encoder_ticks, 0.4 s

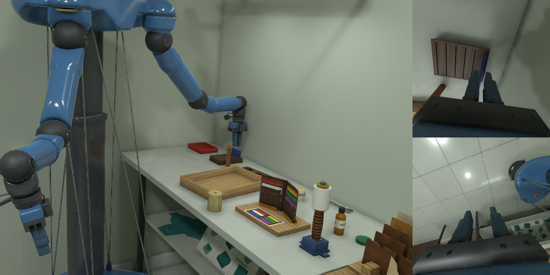R joints 48 33 65 13 -105 -108, 461 -574 907, 8 23 -97, -88 47 4, 38. L joints 84 38 51 0 -89 -106, 137 779 870, 1 0 -100, 36 93 0, 14. Torso joints 737. Base. Camera 1382 -1145 1464, -58 78 -24, 79 61 6
2599,2423,2787,2192,856,823,38,3008,2475,2633,2052,1035,847,14,737,0,0,2048

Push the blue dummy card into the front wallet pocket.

2599,2423,2786,2192,857,823,38,3006,2487,2572,2052,1085,848,14,737,0,0,2048
